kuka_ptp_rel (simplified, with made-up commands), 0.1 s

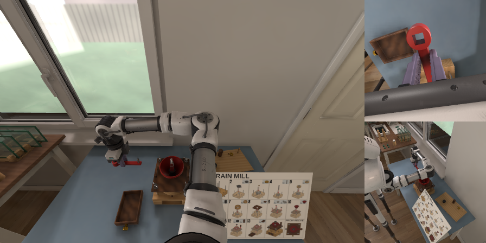R joints 5 99 -93 106 -83 84 -1, 573 363 204, 0 0 -100, 98 18 0, 17. Torso joints 684. Base. Camera 256 16 731, 79 15 -60, 18 -98 0

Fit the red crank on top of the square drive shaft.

PTP_REL {A1 3.37, A2 0.86, A3 1.36, A4 2.28, A5 1.09, A6 0.61, A7 -0.97}
GRIP(0.0)
